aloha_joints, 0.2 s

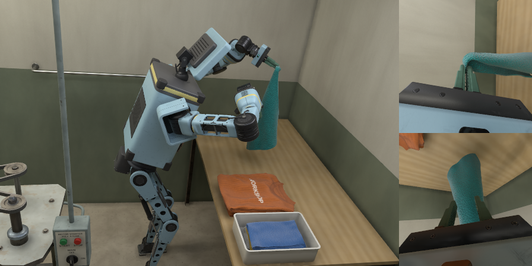R joints 130 47 -88 124 81 -68 48, 477 -105 1168, 53 36 -77, -57 82 -1, 42. L joints 122 17 -55 90 59 -76 128, 579 -9 1406, 78 -50 -37, -31 20 -93, 4. Torso joints 461. Base. Camera -276 -1764 1981, 23 85 -47, 97 -21 11
[2.133, 0.299, -0.952, 1.579, 1.021, -1.326, 2.238, 0.04, 2.266, 0.812, -1.541, 2.165, 1.420, -1.182, 0.841, 0.38, 0.461, 0.000, 0.000, 0.000]

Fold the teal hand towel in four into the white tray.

[2.150, 0.271, -0.988, 1.545, 0.936, -1.370, 2.315, 0.00, 2.267, 0.788, -1.543, 2.199, 1.308, -1.160, 0.975, 0.38, 0.462, 0.000, 0.000, 0.000]
